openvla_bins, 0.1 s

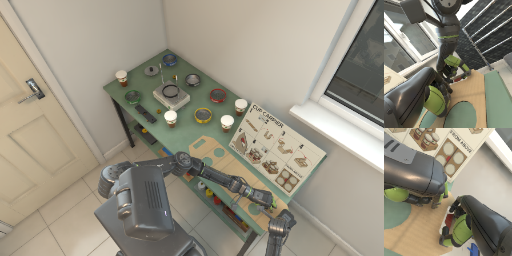R 418 449 1232, 2 59 81, 76 -54 37, 24, tips 16 20 106, 16 74 107, 6 44 74, -10 40 66, -21 39 59. L 382 403 1249, 55 66 51, -73 9 68, 0, tips 21 -44 80, 17 -50 125, 7 -44 75, -10 -40 66, -22 -38 60. Base. Camera 1266, -3 -59 -81

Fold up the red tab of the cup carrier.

128 128 128 128 128 128 48 128 130 128 128 126 128 128 128 128 128 128 128 128 128 128 128 128 128 128 128 128 0 128 128 128 128 129 127 128 128 128 128 128 128 128 128 128 128 128 128
